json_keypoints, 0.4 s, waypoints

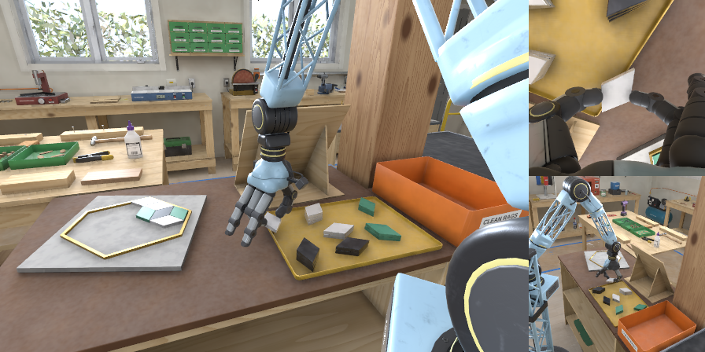R 471 -377 925, 1 0 -100, 33 94 0, 38, tips 0 -33 158, 30 113 167, 0 29 160, -30 113 166. Base. Camera 197 210 1329, 41 -82 -39, -89 -45 1
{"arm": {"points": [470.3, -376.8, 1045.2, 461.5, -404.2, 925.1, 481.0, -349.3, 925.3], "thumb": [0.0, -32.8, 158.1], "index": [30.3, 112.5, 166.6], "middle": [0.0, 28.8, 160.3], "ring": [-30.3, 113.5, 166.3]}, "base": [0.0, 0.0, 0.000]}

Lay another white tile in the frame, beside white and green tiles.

{"arm": {"points": [568.1, -333.8, 1046.9, 554.0, -349.7, 926.9, 583.8, -318.2, 927.0], "thumb": [0.0, -31.2, 157.0], "index": [30.3, 110.1, 167.9], "middle": [0.0, 26.1, 159.1], "ring": [-30.3, 113.4, 166.3]}, "base": [0.3, 0.0, 0.000]}
